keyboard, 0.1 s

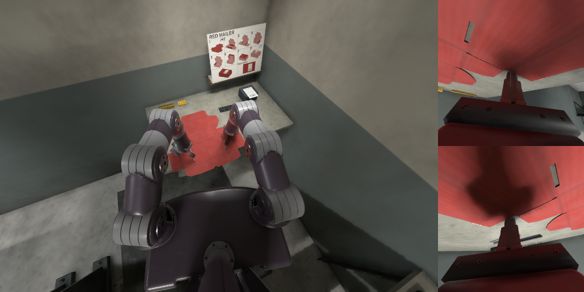R 82 832 629, 7 81 59, -99 0 12, 0. L -286 831 472, -48 81 35, -60 -1 -80, 0. Base. Camera 852, 0 86 51, 100 0 0

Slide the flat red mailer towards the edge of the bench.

-
